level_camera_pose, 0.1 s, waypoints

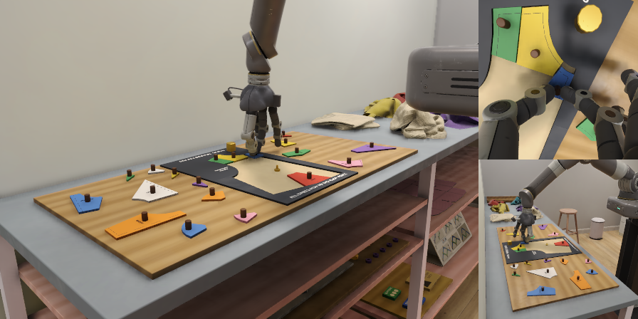R 39 269 1120, -6 100 5, 46 -1 89, 6, tips 0 -17 175, 30 95 176, 0 12 178, -30 94 176. Base. Camera 315, -1 26 96, 100 3 0
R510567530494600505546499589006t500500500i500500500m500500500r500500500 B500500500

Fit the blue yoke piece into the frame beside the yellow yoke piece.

R509568530494600505546499589000t500508496i500500499m500487495 B500500501
